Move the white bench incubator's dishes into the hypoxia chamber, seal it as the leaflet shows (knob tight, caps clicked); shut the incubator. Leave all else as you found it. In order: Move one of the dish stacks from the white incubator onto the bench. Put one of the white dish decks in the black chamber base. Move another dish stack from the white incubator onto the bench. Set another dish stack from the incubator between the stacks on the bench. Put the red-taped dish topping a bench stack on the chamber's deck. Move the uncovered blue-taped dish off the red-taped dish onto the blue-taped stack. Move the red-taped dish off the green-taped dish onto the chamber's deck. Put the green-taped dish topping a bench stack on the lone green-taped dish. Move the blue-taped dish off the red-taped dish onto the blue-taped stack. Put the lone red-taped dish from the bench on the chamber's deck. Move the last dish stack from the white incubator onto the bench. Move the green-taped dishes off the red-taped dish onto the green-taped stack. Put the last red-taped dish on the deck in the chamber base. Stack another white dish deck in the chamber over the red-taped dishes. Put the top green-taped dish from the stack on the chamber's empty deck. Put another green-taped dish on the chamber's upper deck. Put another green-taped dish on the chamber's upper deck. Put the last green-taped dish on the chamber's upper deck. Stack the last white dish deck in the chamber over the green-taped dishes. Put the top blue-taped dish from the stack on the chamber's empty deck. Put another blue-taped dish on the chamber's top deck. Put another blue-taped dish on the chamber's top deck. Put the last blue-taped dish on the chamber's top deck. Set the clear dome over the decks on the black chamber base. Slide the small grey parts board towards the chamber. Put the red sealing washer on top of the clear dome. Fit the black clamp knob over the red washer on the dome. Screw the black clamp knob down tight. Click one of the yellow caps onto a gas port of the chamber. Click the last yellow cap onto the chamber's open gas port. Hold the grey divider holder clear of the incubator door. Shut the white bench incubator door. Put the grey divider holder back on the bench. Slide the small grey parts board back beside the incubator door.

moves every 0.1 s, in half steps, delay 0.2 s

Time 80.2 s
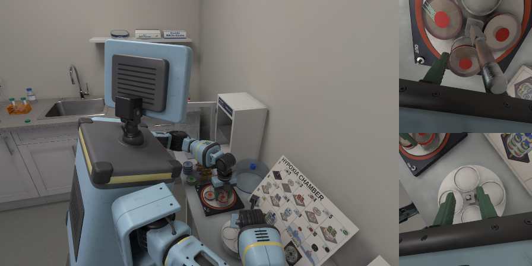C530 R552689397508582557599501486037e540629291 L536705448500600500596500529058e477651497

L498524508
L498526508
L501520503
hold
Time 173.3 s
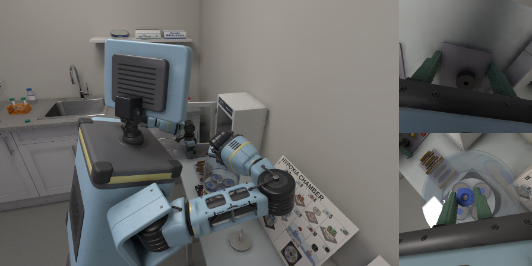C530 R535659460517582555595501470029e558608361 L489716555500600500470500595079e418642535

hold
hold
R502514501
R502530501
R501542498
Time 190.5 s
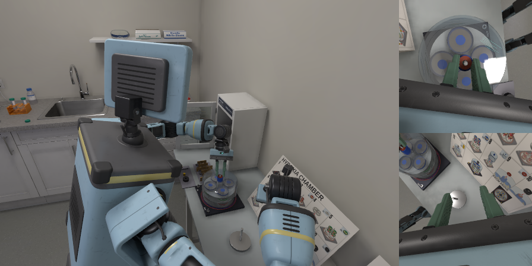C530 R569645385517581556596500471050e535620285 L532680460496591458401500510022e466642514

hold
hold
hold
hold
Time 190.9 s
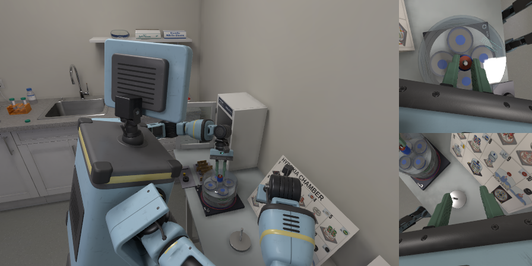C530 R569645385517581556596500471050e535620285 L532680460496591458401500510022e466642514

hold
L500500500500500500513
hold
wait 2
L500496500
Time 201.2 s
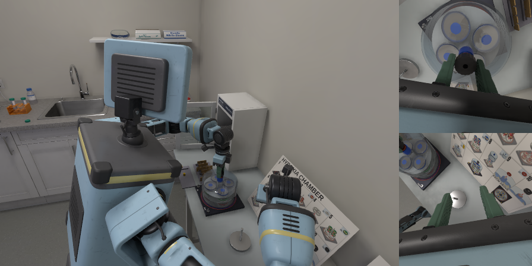C530 R569645385517581556596500471050e535620285 L533678461499600499560501580035e473630508

L499508502501618498500e500498500
L499506502501618498500
L499506502501620498500
L499506502501618498500
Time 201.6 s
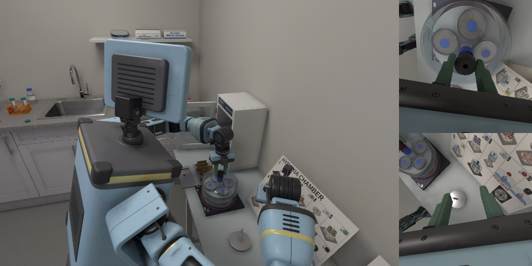C530 R569645385517581556596500471050e535620285 L533678461499600499600501505035e473629509

L499506502502618496500e499496502
L499506502502620496500
L499506502501620498500
L499506502501618498500e499498502
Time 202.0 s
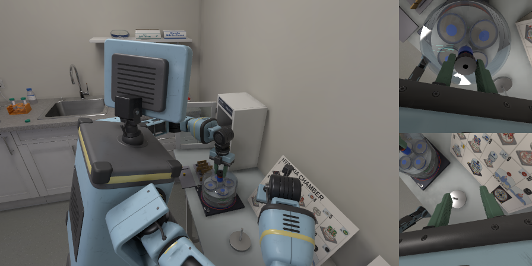C530 R569645385517581556596500471050e535620285 L533678461499600500568500427035e473629509

L499506502501618498500
L499506502501618498500
L499506502500610500510
L499506502500570500509e499496502
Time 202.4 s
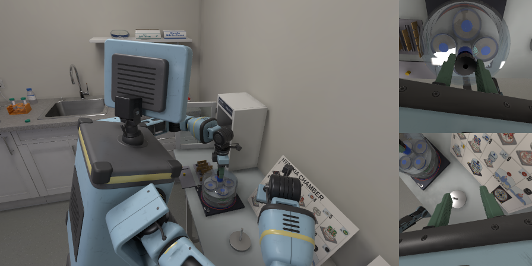C530 R569645385517581556596500471050e535621285 L533678461500600500488500401035e473628509

L500504500500528500500
hold
L498500499500492500500
L500500500500454500500
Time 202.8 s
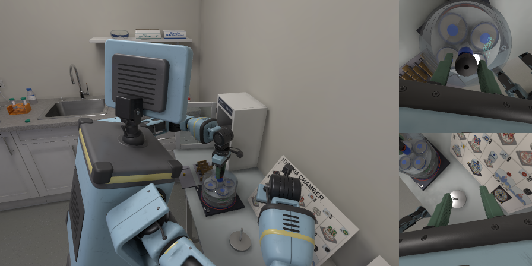C530 R569645385517581556596500471050e535621285 L532679461499600500448499415044e473628509

L500500500500412500500
L500500500499392502500
L500502500499388502500
L500500500499388502500e498498499
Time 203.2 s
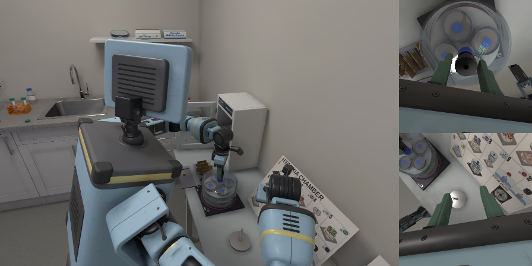C530 R569645385517581556596500471050e535621285 L532679461499600500500500400044e473629509

L500500500499388502500
L502500501500388500500
L500504500499388502500
L500498500499390502500e502500501
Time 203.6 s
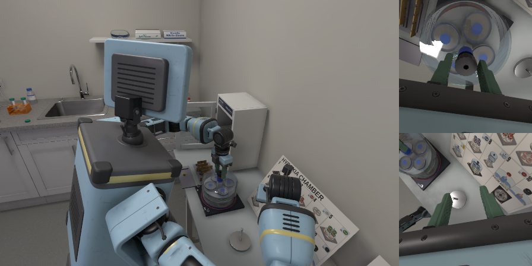C530 R569645385516581556596500471050e535620285 L532679461500600500574500433044e473629509

L500500500499390502500
L500500500499388502500
L500498500499388502500
L500502500499388502500e501500498
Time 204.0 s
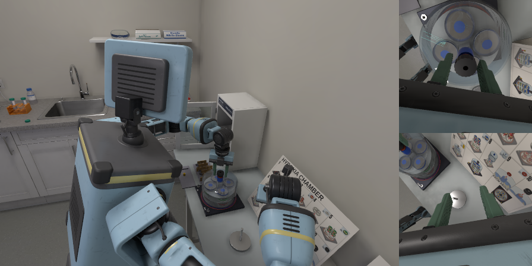C530 R569645385517581556596500471050e535621285 L533679461500600500600500509044e473630509

L500502500499388502500
L500500500499388502500
L498502499499390502500
L500500500499388502500e501500498
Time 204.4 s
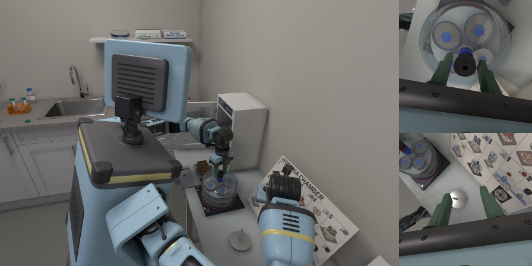C530 R569645385517581556596500471050e535620285 L533679461500600500568500573044e473631509

L500500500499388502500
L500498500499388502500
L500500500499388502500
L500500500499388502500
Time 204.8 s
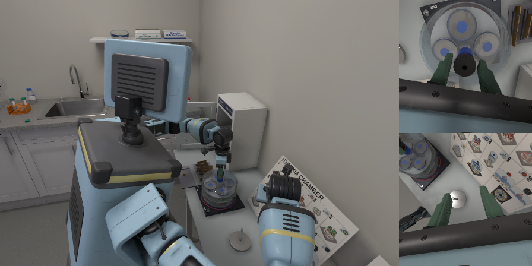C530 R569645385517581556596500471050e535620285 L532679461500600500481500598044e473632508

L500502500499388502500e500502500
L500500500499390502500
L500498500499388502500
L500500500499388502500
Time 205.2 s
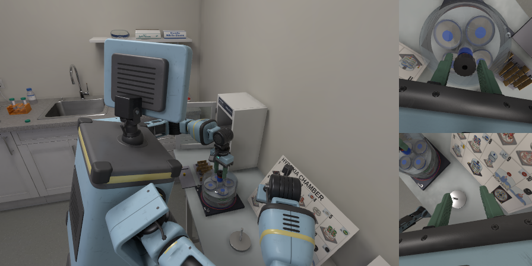C530 R569645385517581556596500471050e535620285 L532679461499600500415500552044e473633508

L500500500500388500500e500504500
L500502500500390500500
L500500500499396502485
L500500500499434502500
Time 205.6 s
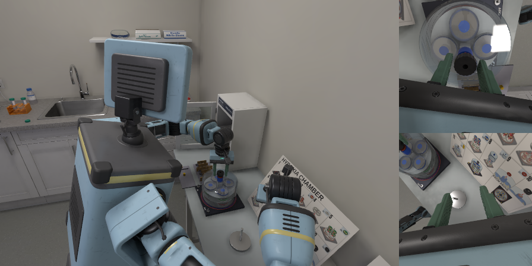C530 R569645385517581556596500471050e535620285 L532679461500600500402500482044e473634508

L500500500500476500500
hold
hold
L500500500500500500494
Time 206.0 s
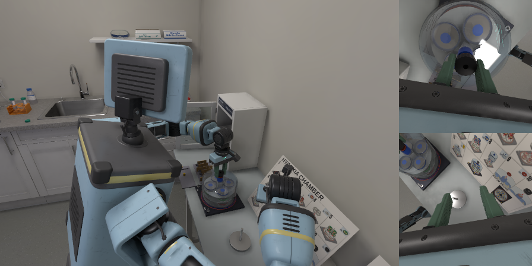C530 R569645385517581556596500471050e535620285 L532679461500600500416499446034e473635508

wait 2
L500500500500546500500
L500500500501592498500e499488502
L500500500501612498500
L500500500501612498500
L500500500501612498500
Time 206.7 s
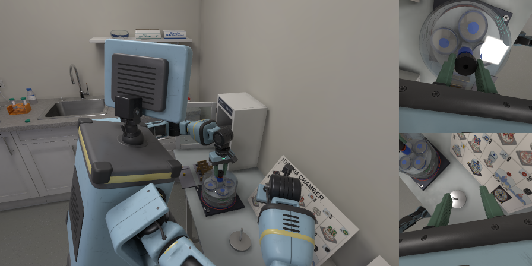C530 R569645385517581556596500471050e535620285 L532679461499600500401499486034e473634508

L498500499501612498500e498490504
L498500499500612496500
L498500499499612497500
L498500499501612498500
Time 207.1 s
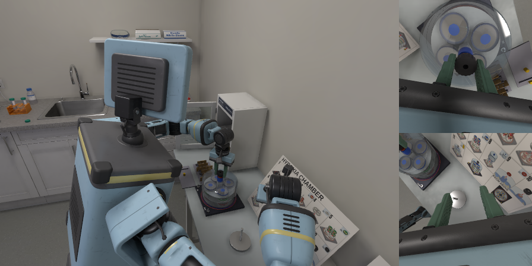C530 R569645385516581556596500471050e535620285 L533679461499600500430499571034e473632508

L497500501501612498500e498492504
L497500501499612497500
L497500501501612498500
L497500501501612498500e498494504
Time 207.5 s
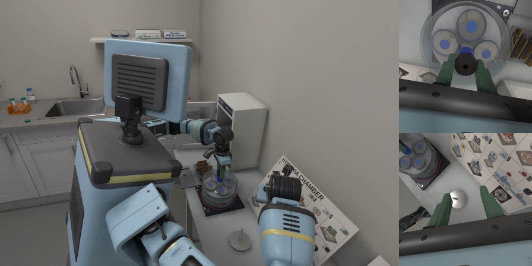C530 R569645385516581556596500471050e535620285 L533679461499600500496500600034e473631508

L496500503501612498500
L496500503501612498500
L496500503501612498500e497494501
L498500504503612499500
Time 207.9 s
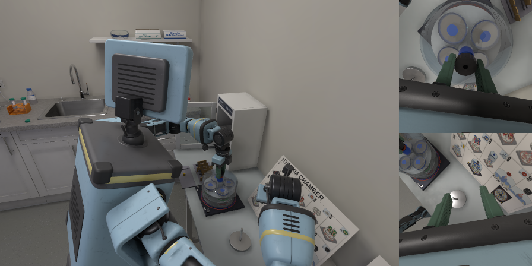C530 R569645385516581556596500471050e535621285 L533679461500600499571501571034e473631509

L498500504503612499500
L498500504501612498500
L498500504502612496500e498492504
L500500504502612496500
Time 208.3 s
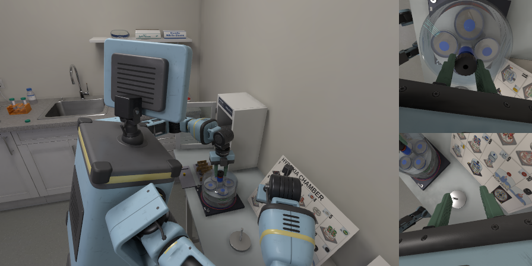C530 R569645385516581556596500471050e535620285 L532679461499600499599501485034e473630508

L500500504502612496500
L500500504499610497500
L501500503499610497500e498494504
L501500503499610497500
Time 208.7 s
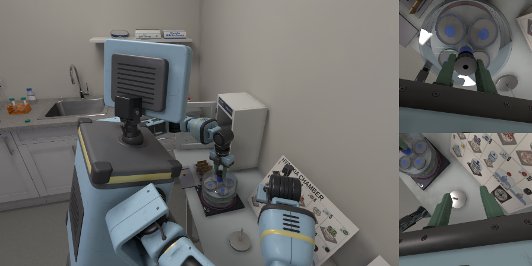C530 R569645385517581556596500471050e535620285 L532679461499600500563501423034e473630508

L501500503499612497500
L501500503499612497500e496496503
L502500501499604497510
L502500501499566497500
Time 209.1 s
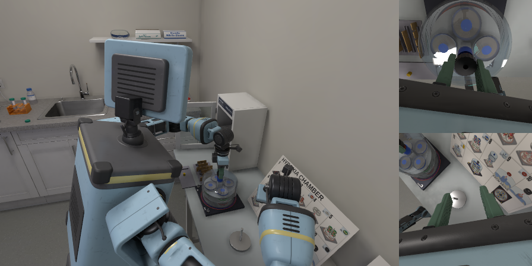C530 R569645385517581556596500471050e535620285 L532679461499600500486500401034e473628509

L500502500
L500500500500504500500
L500500500500494500500
L500500500500454500500
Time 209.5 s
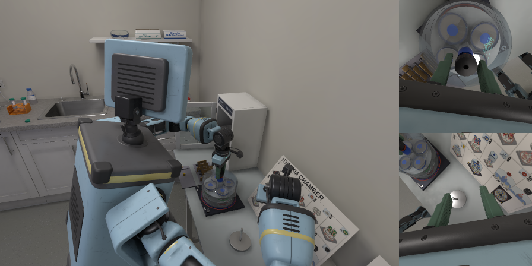C530 R569645385517581556596500471050e535620285 L532679461499600500449500414044e473628509

L500500500500412500500
L500500500499392502500e499498502
L500500500499388502500
L500500500499388502500
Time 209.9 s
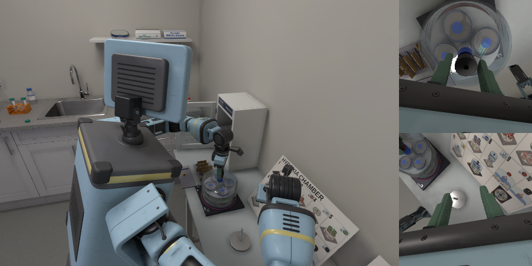C530 R569645385517581556596500471050e535620285 L532679461500600500489500401044e473629509

L500500500499388502500
L500500500499388502500
L500500500500388500500e500498500
L500500500502388501500
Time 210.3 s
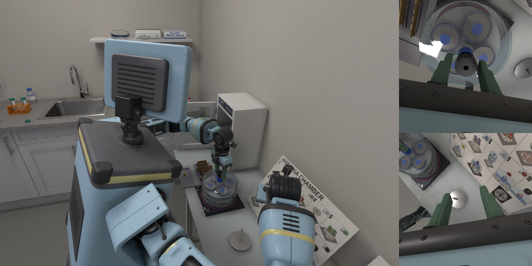C530 R569645385517581556596500471050e535621285 L532679461499600499574500433044e473630509

L500500500499388502500
L500500500499388502500
L500500500499390502500e500500500
L500500500499388502500
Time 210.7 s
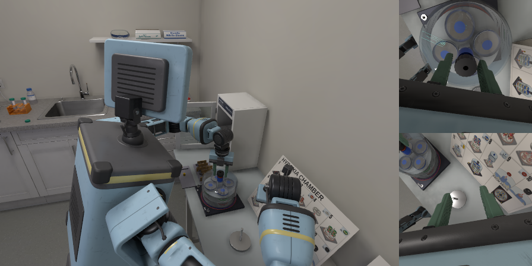C530 R569645385517581556596500471050e535620285 L532679461500600500600500499044e473630509

L500500500499388502500
L500500500499388502500
L500500500499388502500e500502500
L500500500499388502500
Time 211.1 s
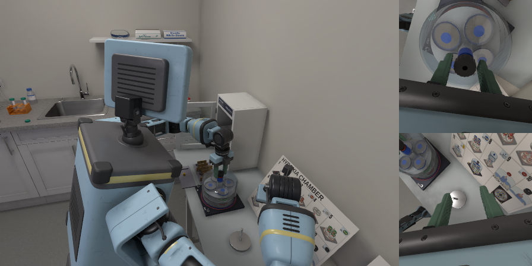C530 R569645385517581556596500471050e535620285 L532679461499600500568500573044e473631508

L500500500499388502500
L500500500499388502500
L500500500500390500500e500500500
L500500500500388500500
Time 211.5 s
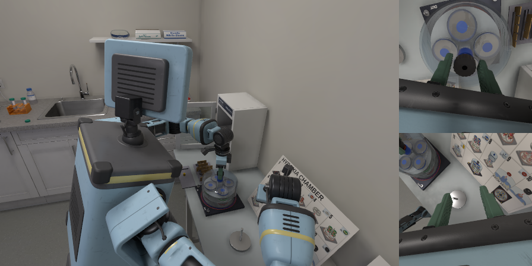C530 R569645385517581556596500471050e535621285 L532679461499600500491500600044e473632508

L500500500499388502500
L500502500499388502500
L500500500499390502500e500504500
L500498500499388502500
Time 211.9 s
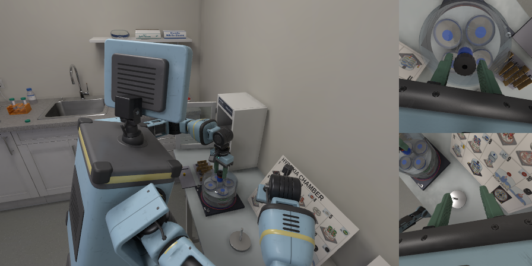C530 R569645385517581556596500471050e535620285 L532679461499600500420500561044e473634508

L500500500499388502500
L498500499500388500500
L500500500500396500485e498504499
L500500500500434500500
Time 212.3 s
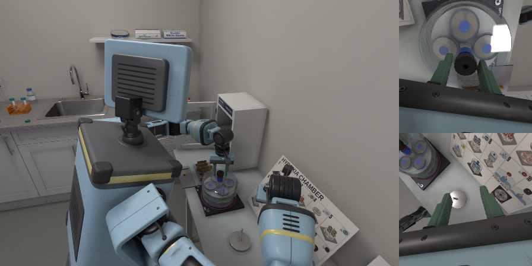C530 R569645385517581556596500471050e535621285 L532679461499600500402499482044e473635508

hold
hold
hold
L500502500500500500493
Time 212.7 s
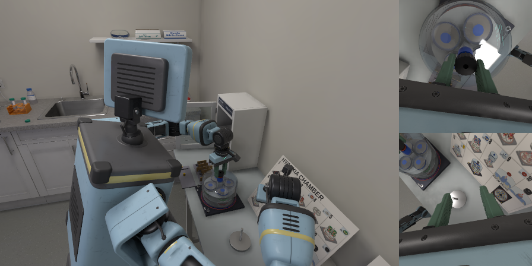C530 R569645385517581556596500471050e535620285 L532679461500600500416500445035e473635508

L500502500500500500504
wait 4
L501502498500546500500
L501502498500592500500
L501502498500612500500e501490503
L500502500501612498500
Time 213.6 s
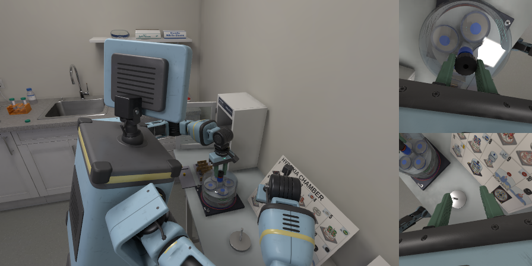C530 R569645385517581556596500471050e535620285 L532679461499600500403499475035e473635508

L498502499501612498500
L498502499501612498500
L498502499501614498500e499492502
L498502499501614498500
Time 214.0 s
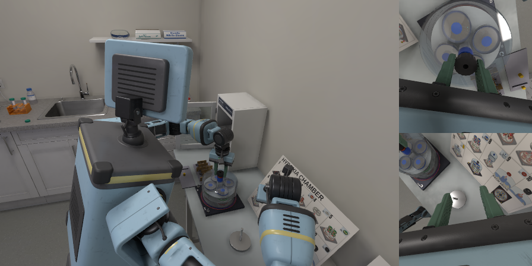C530 R569645385517581556596500471050e535621285 L533679461499600500416499555035e473633508

L498502499500614500500
L496502500500612500500e497494501
L496502500501612498500
L496502500500612500500
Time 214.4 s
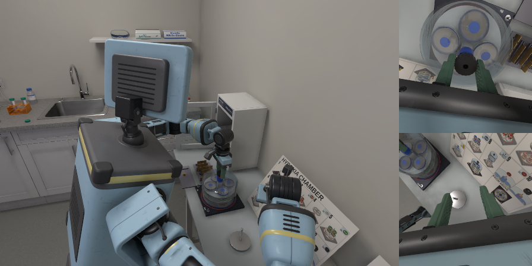C530 R569645385517581556596500471050e535620285 L533679461500600500495500600035e473632508

L496502503500612500500
L496502503501612498500e498492504
L496502503503612499500
L496502503503612499500
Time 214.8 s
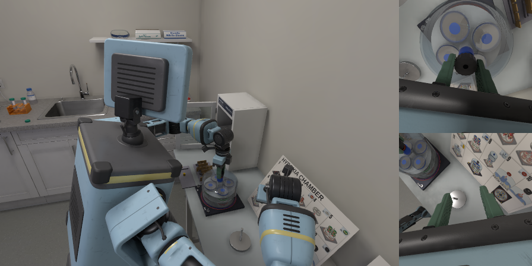C530 R569645385516581556596500471050e535620285 L533679461500600499570501571035e473631508

L498502504503612499500
L498502504501612498500e498494504
L498502504501614498500
L500502504502614496500
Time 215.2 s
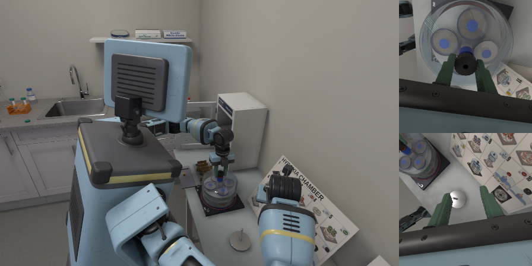C530 R569645385517581556596500471050e535620285 L533679460499600499600501506035e473630508

L500502504502612496500
L500502504502612496500e496492503
L500500504501612498500
L501500503501612498500
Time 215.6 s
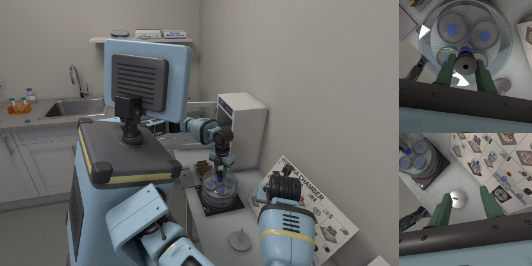C530 R569645385517581556596500471050e535620285 L532679461499600500571501430035e473629508

L501500503499610497500
L501500503499612497500e498496504
L501502503499612497500
L502502501501604498510
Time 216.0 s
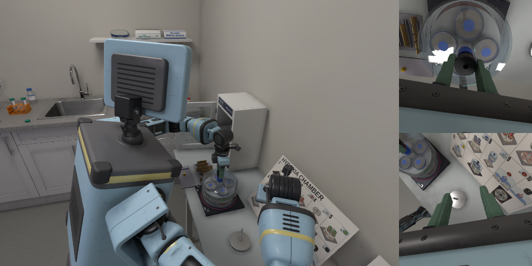C530 R569645385517581556596500471050e535620285 L532679461499600500486500401035e473629509

L502500501501566498509
hold
L500500500498504499500
L500500500500492500500
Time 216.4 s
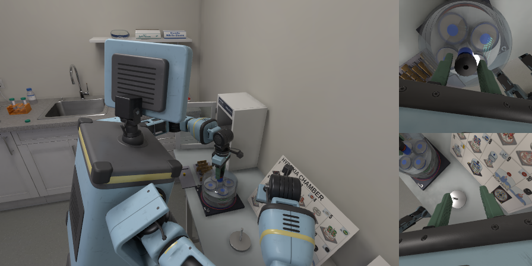C530 R569645385517581556596500471050e535620285 L532679461499600500449500414044e473629509

L500500500500454500500e500496500
L500500500499412502500
L500500500499392502500
L500502500499388502500e500500500
